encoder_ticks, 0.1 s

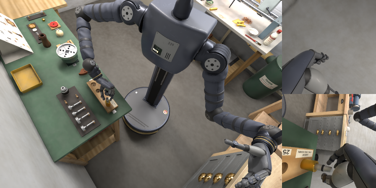R joints 21 68 -57 119 -75 33 57, 386 -155 108, 59 38 -71, -54 84 0, 13, tips 15 27 124, 15 67 126, 7 43 73, -10 40 65, -22 39 57. L joints 10 30 53 120 90 -68 51, 443 418 512, 53 -84 4, -82 -53 -23, 96, tips 15 12 123, 21 -106 124, 4 -106 125, -13 -107 122, -28 -104 102. Torso joints 801. Base. Camera 657 160 962, -44 -18 -88, -56 82 12
2292,2819,1405,3403,1196,2422,2694,13,15,27,124,15,67,126,7,43,73,-10,40,65,-22,39,57,2159,2394,2648,3410,3075,1278,2623,96,15,12,123,21,-106,124,4,-106,125,-13,-107,122,-28,-104,102,801,0,0,2048

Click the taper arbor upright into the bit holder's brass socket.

2294,2816,1406,3401,1197,2427,2694,12,16,29,124,15,64,126,6,43,75,-10,40,66,-21,39,59,2159,2394,2648,3409,3076,1278,2622,96,15,12,123,21,-106,124,4,-106,125,-13,-107,122,-28,-104,102,801,0,0,2048
